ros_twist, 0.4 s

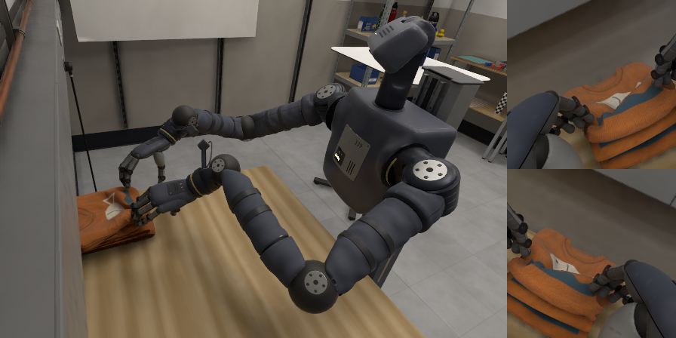R 666 -125 80, 17 36 -92, 93 26 27, 77, tips 15 0 125, 21 93 125, 4 93 125, -13 93 122, -27 92 108. L 637 2 80, 30 -25 -92, -95 -16 -27, 77, tips 15 -1 124, 21 -93 125, 4 -93 125, -13 -94 122, -28 -93 108. Base. Camera 617 632 637, -28 -78 -55, -96 27 11

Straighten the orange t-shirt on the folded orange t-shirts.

right_twist: {linear: {x: -0.008, y: -0.007, z: 0.038}, angular: {x: -0.03, y: 0.14, z: 0.00}}
right_gripper: {position: 0.078}
right_thumb: {thumb_x: 0.000, thumb_y: 0.000, thumb_z: 0.000}
right_index: {index_x: 0.000, index_y: 0.000, index_z: 0.000}
right_middle: {middle_x: 0.000, middle_y: 0.000, middle_z: 0.000}
right_ring: {ring_x: 0.000, ring_y: 0.000, ring_z: 0.000}
right_little: {little_x: 0.000, little_y: 0.000, little_z: 0.000}
left_twist: {linear: {x: -0.009, y: 0.004, z: 0.036}, angular: {x: -0.02, y: 0.14, z: 0.00}}
left_gripper: {position: 0.077}
left_thumb: {thumb_x: 0.000, thumb_y: 0.000, thumb_z: 0.000}
left_index: {index_x: 0.000, index_y: 0.000, index_z: 0.000}
left_middle: {middle_x: 0.000, middle_y: 0.000, middle_z: 0.000}
left_ring: {ring_x: 0.000, ring_y: 0.000, ring_z: 0.000}
left_little: {little_x: 0.000, little_y: 0.000, little_z: 0.000}
cmd_vel: {linear: {x: 0.000, y: 0.000}, angular: {z: 0.000}}
